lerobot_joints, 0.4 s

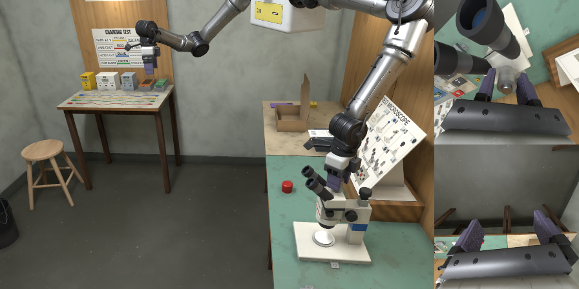R joints 35 25 -26 95 -141 114 51, 541 -253 1204, 1 1 -100, -39 -92 -1, 94. L joints -15 89 -44 91 86 -32 112, 220 631 1036, -1 1 -100, -95 -31 1, 41. Torso joints 667. Base. Camera 836 1172 1587, -34 -80 -49, -91 41 -3
{"right_j1.pos": 35.4, "right_j2.pos": 25.5, "right_j3.pos": -26.3, "right_j4.pos": 94.8, "right_j5.pos": -141.0, "right_j6.pos": 114.4, "right_j7.pos": 51.3, "right_grip.pos": 100, "left_j1.pos": -14.9, "left_j2.pos": 88.5, "left_j3.pos": -44.0, "left_j4.pos": 90.7, "left_j5.pos": 85.5, "left_j6.pos": -31.8, "left_j7.pos": 111.9, "left_grip.pos": 43, "t1.pos": 667.0, "forward.pos": 0.0, "left.pos": 0.0, "turn_left.pos": 0.0}

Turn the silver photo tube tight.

{"right_j1.pos": 35.4, "right_j2.pos": 25.5, "right_j3.pos": -26.3, "right_j4.pos": 94.8, "right_j5.pos": -141.0, "right_j6.pos": 114.4, "right_j7.pos": 51.3, "right_grip.pos": 100, "left_j1.pos": -14.9, "left_j2.pos": 88.5, "left_j3.pos": -44.0, "left_j4.pos": 90.7, "left_j5.pos": 85.7, "left_j6.pos": -31.8, "left_j7.pos": 117.9, "left_grip.pos": 30, "t1.pos": 667.0, "forward.pos": 0.0, "left.pos": 0.0, "turn_left.pos": 0.0}
